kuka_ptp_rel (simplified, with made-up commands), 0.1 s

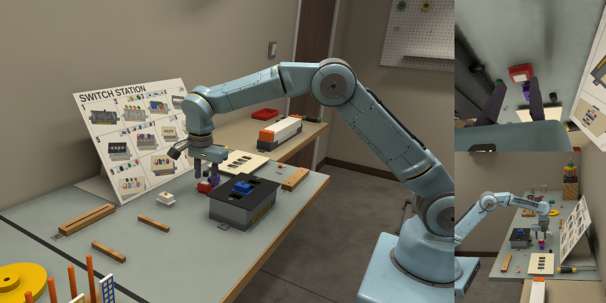R joints -22 42 -3 70 -21 81 82, 637 210 52, -1 -1 -100, 100 7 -1, 41. Torso joints 405. Camera 125 903 437, 49 -80 -34, -84 -54 5

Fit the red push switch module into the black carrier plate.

PTP_REL {A1 0.09, A2 -0.02, A3 0.23, A4 1.13, A5 0.75, A6 -1.98, A7 0.34}
